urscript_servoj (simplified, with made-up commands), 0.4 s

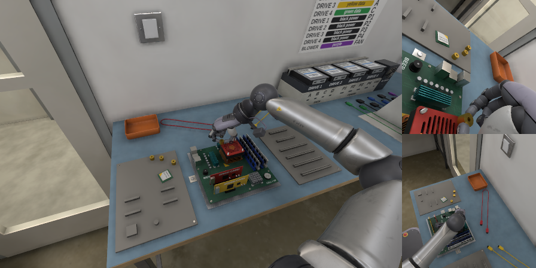R joints 153 85 35 101 117 66 143, 454 -313 57, 0 0 -100, 67 74 0, 4, tips 15 27 89, 15 50 91, 6 37 60, -8 34 53. Torso joints 653. Base. Head -30 42. Camera 123 -44 477, 64 -37 -67, -50 -87 0
servoj([2.6642, 1.4776, 0.6183, 1.7669, 2.0454, 1.1575, 2.5012])
rq_move(244)
set_thumb([0.015, 0.027, 0.089])
set_index([0.015, 0.050, 0.091])
set_middle([0.006, 0.037, 0.060])
set_ring([-0.008, 0.034, 0.053])
set_torso([0.653])
set_base([0.000, 0.000, 0.0000])
set_head([-0.5247, 0.7324])

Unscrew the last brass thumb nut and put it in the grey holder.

servoj([2.3138, 1.1282, 0.7358, 1.3609, 2.5282, 1.5415, 1.5006])
rq_move(255)
set_thumb([0.015, 0.032, 0.087])
set_index([0.016, 0.043, 0.088])
set_middle([0.006, 0.037, 0.057])
set_ring([-0.008, 0.034, 0.051])
set_base([0.000, 0.000, -0.0003])
set_head([-0.5269, 0.7324])
